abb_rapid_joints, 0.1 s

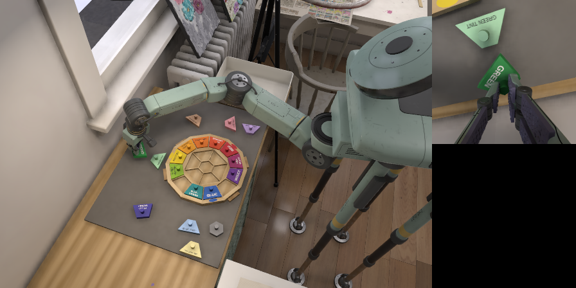R joints 32 101 -88 71 -93 90 -115, 895 23 79, 21 -9 -97, 44 90 1, 13. Torso joints 591. Base. Camera 492 725 1172, 8 -57 -82, -99 -16 2
MoveAbsJ [31.6,100.6,-87.6,70.5,-92.6,89.9,-114.8], vmax, fine, tool0;
g_MoveTo 12.6;
Set_torso [590.6];
Set_base [0.0,0.0,0.0];

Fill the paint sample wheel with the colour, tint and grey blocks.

MoveAbsJ [30.5,102.9,-87.8,72.0,-91.3,94.4,-97.7], vmax, fine, tool0;
g_MoveTo 0.0;
Set_base [-0.2,0.0,0.0];
